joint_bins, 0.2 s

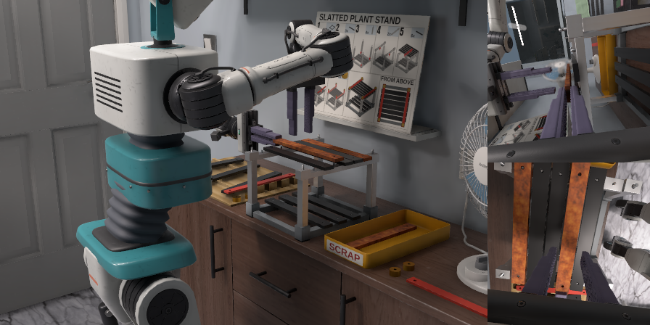R joints 103 6 -90 76 -77 95 -23, 470 23 250, 0 0 -100, -100 -6 0, 42. L joints 72 60 -105 86 11 62 -35, 464 133 200, 7 -100 0, 0 0 -100, 8. Torso joints 388. Base. Camera -528 -1361 642, 49 83 -27, 86 -51 -2

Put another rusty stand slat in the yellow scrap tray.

124 132 126 133 125 124 128 83 128 128 128 128 128 128 128 0 128 128 128 128
